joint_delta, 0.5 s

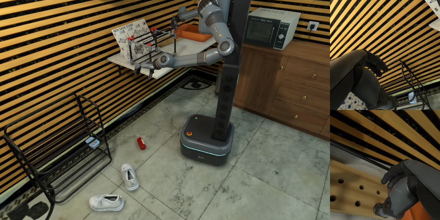R joints 4 69 -25 85 27 -46 72, 553 -599 944, 8 -5 -100, 73 -67 10, 46, tips 17 15 124, 26 78 125, 6 78 125, -15 78 121. L joints -47 47 3 123 6 -12 39, 398 418 955, 40 -1 -92, -92 1 -40, 60, tips 17 -9 124, 27 -85 125, 6 -85 125, -16 -85 121. Torso joints 784. Base. Camera -220 1557 1642, 31 -74 -60, -93 -37 -2

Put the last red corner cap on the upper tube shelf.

R573434452313580545405499t500500500i500500500m500500500r500500500 L500500500499500501500501t500500500i500500500m500500500r500500500 B500500500
